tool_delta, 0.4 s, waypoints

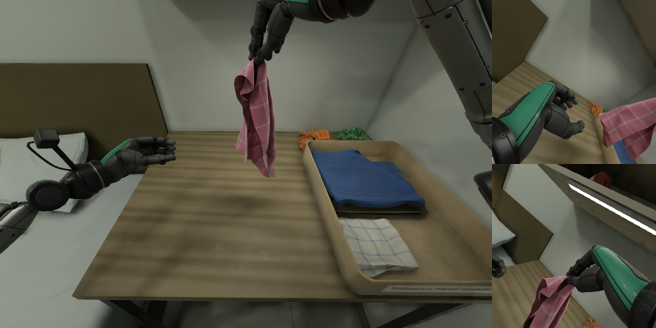R 20 76 393, -33 86 39, -40 -51 76, 0, tips 14 39 125, 22 48 125, 6 48 126, -13 47 122, -27 49 110. L -184 276 371, 94 19 28, 28 0 -96, 37, tips 15 -21 124, 21 -72 125, 4 -72 125, -13 -73 122, -27 -75 109. Base. Head 0 32. Camera 1284, 0 65 76, 100 0 0

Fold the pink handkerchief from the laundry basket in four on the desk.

R500513503496493517501t506540478i496479489m499488493r500500500l500500500 L506503522514505499499t500499500i500501500r500500500l500500500 B500500500
